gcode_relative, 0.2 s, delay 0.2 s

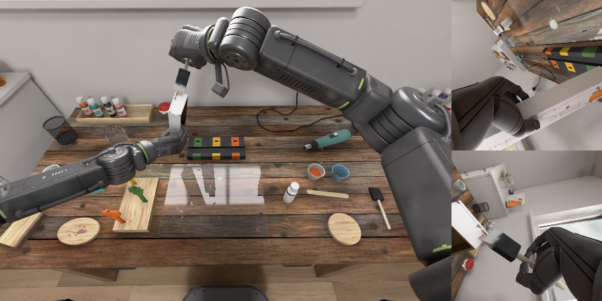R 592 94 1192, 67 16 -73, 16 92 35, 0, tips 15 29 90, 16 46 91, 5 38 52, -8 36 47, -18 35 43. L 552 150 995, 99 -7 -11, 10 95 29, 16, tips 13 -21 105, 18 -57 105, 4 -42 103, -10 -45 102, -24 -48 91. Base. Head 0 52. Camera 131 1 1439, 62 0 -79, 0 -100 0

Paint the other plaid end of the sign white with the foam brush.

T1 G91 G1 X-17.4 Y6.9 Z-14.9 A-2.3 B1.1 C-2.1 S0.0
T2 G91 G1 X-0.2 Y0.5 Z0.0 A0.0 B0.0 C0.0 S1.5
